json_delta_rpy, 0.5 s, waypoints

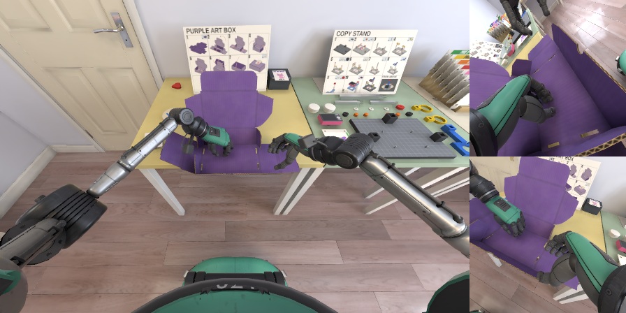R 449 -129 860, 0 46 -89, 99 13 6, 50, tips 15 14 124, 21 80 125, 4 79 125, -12 80 122, -27 81 110. L 531 56 779, 10 1 -99, -9 100 0, 14, tips 15 -32 125, 21 -59 126, 4 -62 125, -13 -62 122, -28 -64 109. Base. Head 0 45. Camera 136 1 1278, 61 0 -79, 0 -100 0

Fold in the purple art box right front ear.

{"right": {"position": {"x": -82.6, "y": -34.0, "z": -26.5}, "rotation": {"roll": -2.1, "pitch": -4.5, "yaw": 20.3}, "grip": 0.51, "thumb": {"thumb_x": 0.1, "thumb_y": 0.9, "thumb_z": 0.0}, "index": {"index_x": -0.7, "index_y": -0.7, "index_z": 0.0}, "middle": {"middle_x": 0.0, "middle_y": 0.0, "middle_z": -0.3}, "little": {"little_x": 0.0, "little_y": 0.1, "little_z": 0.0}}, "left": {"position": {"x": -1.0, "y": 1.1, "z": -12.8}, "rotation": {"roll": 1.0, "pitch": 0.3, "yaw": 0.0}, "grip": 0.23, "thumb": {"thumb_x": -0.8, "thumb_y": 0.0, "thumb_z": -0.6}, "index": {"index_x": 1.0, "index_y": -16.8, "index_z": 2.1}, "middle": {"middle_x": 0.0, "middle_y": -0.1, "middle_z": 0.0}, "ring": {"ring_x": 0.0, "ring_y": -0.2, "ring_z": 0.0}, "little": {"little_x": 0.1, "little_y": 0.1, "little_z": 0.0}}, "base": {"forward": 0.8, "left": 0.0, "turn_left": 0.0}}
